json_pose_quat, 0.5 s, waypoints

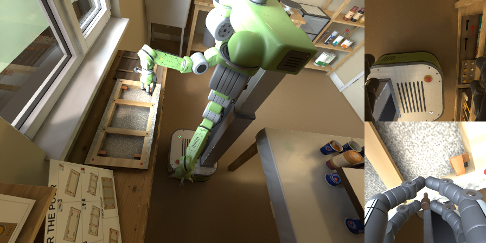R 415 -74 879, 0 -1 -100, -36 -93 1, 0, tips 19 -6 146, 18 7 146, -18 13 147, -18 -13 147. L 148 349 572, 0 0 -100, 99 -11 0, 126, tips 18 74 147, 18 -74 147, -18 -74 147, -18 74 147. Base. Camera 276 654 1636, -9 -57 -82, -99 -5 14
{"right": {"position": [0.415, -0.074, 0.879], "rotation": [0.004, 0.983, -0.183, 0.003], "gripper": 0.000, "thumb": [0.019, -0.006, 0.146], "index": [0.018, 0.007, 0.146], "middle": [-0.018, 0.013, 0.147], "ring": [-0.018, -0.013, 0.147]}, "left": {"position": [0.148, 0.349, 0.572], "rotation": [0.001, -0.746, -0.666, 0.000], "gripper": 0.126, "thumb": [0.018, 0.074, 0.147], "index": [0.018, -0.074, 0.147], "middle": [-0.018, -0.074, 0.147], "ring": [-0.018, 0.074, 0.147]}, "base": [0.000, 0.000, 0.000]}

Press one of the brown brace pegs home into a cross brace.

{"right": {"position": [0.395, -0.027, 0.863], "rotation": [0.001, 0.982, -0.187, -0.002], "thumb": [0.019, -0.004, 0.145], "index": [0.018, 0.004, 0.145], "middle": [-0.018, 0.006, 0.145], "ring": [-0.018, -0.006, 0.145]}}
